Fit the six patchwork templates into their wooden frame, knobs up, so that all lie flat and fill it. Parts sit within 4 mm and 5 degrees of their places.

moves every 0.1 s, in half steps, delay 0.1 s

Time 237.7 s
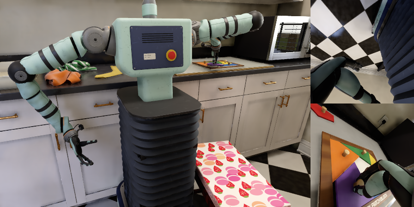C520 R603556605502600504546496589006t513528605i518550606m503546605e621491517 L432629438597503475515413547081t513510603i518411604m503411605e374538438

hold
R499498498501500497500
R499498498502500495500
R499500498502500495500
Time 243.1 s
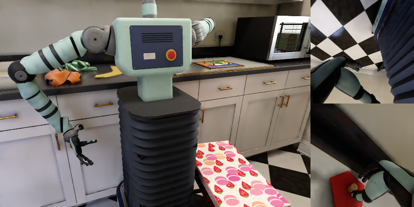C520 R557555674500600504491496600032t512517605i518561605m503562605e581495581 L432629438597503475515413547081t513510603i518411604m503411605e374538438

R501530497
R502528499t500506500i500495500m500495500
R502516499t500505500i500495500m500494500
R501508497t500504500i500495500m500495500
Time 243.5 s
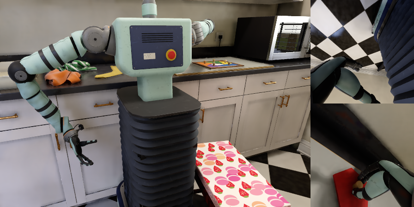C520 R557560674500600504492496600020t513523605i518556605m503556605e581497581 L432629438597503475515413547081t513510603i518411604m503411605e374538438

Rt500505500i500495500m500494500
Rt500505500i500494500m500494500
Rt500500499i500494500m500494500
Rt500499500m500494500
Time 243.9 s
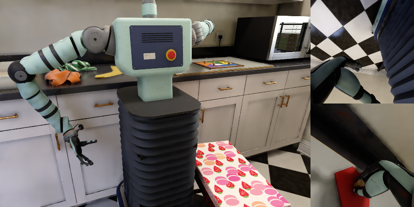C520 R557561674500600504492496600010t513527605i518550606m503549606e581498581 L432629437597503475515413547081t513510603i518411604m503411605e374538438

R501496497i500500499m500494499
R501486497t500504499i500497499m500499499
R501472497t501509498i499495498
R502458495500504500500t500508498
